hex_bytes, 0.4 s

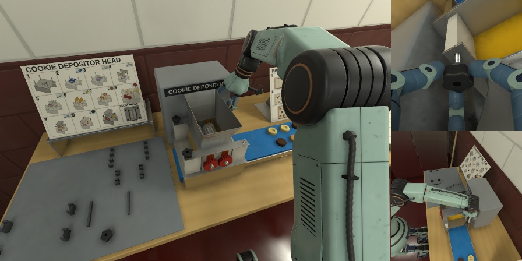R 123 419 574, -27 96 9, -71 -13 -69, 30, tips 0 -23 147, 21 11 146, -19 10 146. Base. Camera 1437, 0 70 71, 100 0 0

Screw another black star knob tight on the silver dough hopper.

8157F384F800800800E60800800800800800800800800800800800800
